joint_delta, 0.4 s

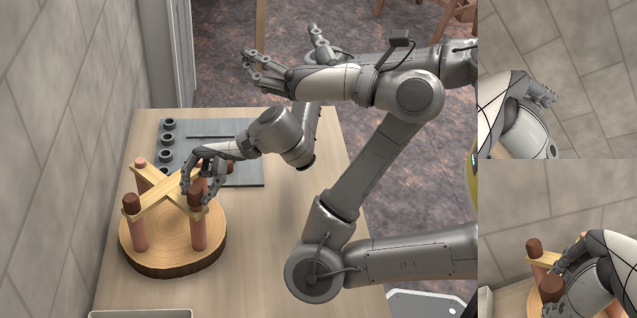R joints 68 29 -68 105 23 -80 130, 714 69 232, 31 55 -78, 88 -48 2, 30, tips 14 25 134, 25 71 136, 6 71 135, -11 47 60. L joints 65 16 -18 142 10 -110 142, 551 52 605, 57 -82 11, -81 -53 24, 104, tips 9 10 133, 25 -112 135, 6 -113 135, -11 -113 131. Torso joints 703. Camera 514 772 1024, 11 -72 -69, -99 -15 0

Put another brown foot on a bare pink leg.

R496497495494497500496485t499515497i499494499m500492497r500500500
